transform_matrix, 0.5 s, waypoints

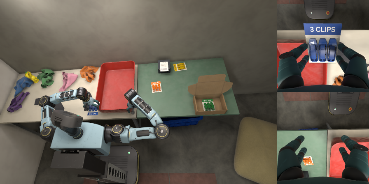R 318 -316 215, 0 0 -100, 0 100 0, 93, tips 19 -55 131, 19 54 131, -19 54 131, -19 -54 131. L 370 53 181, 0 0 -100, 0 100 0, 74, tips 18 45 131, 19 -46 131, -19 -46 131, -19 45 131. Base. Camera -222 -523 1390, 50 14 -85, 3 -99 -15
right matrix: -1.000 -0.001 -0.004 0.318 -0.001 1.000 -0.003 -0.316 0.004 -0.003 -1.000 0.215; gripper: 0.093; thumb: 0.019 -0.055 0.131; index: 0.019 0.054 0.131; middle: -0.019 0.054 0.131; ring: -0.019 -0.054 0.131
left matrix: -1.000 0.000 -0.003 0.370 0.000 1.000 -0.003 0.053 0.003 -0.003 -1.000 0.181; gripper: 0.074; thumb: 0.018 0.045 0.131; index: 0.019 -0.046 0.131; middle: -0.019 -0.046 0.131; ring: -0.019 0.045 0.131
base: 0.000 0.000 0.000

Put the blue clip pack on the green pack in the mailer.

right matrix: -1.000 -0.001 -0.004 0.318 -0.001 1.000 -0.002 -0.317 0.004 -0.002 -1.000 0.215; index: 0.019 0.055 0.131
left matrix: -1.000 0.000 -0.003 0.371 0.000 1.000 -0.001 0.052 0.003 -0.001 -1.000 0.181; gripper: 0.059; thumb: 0.018 0.034 0.131; index: 0.019 -0.028 0.131; middle: -0.019 -0.029 0.131; ring: -0.019 0.029 0.131
base: -0.001 -0.093 0.001
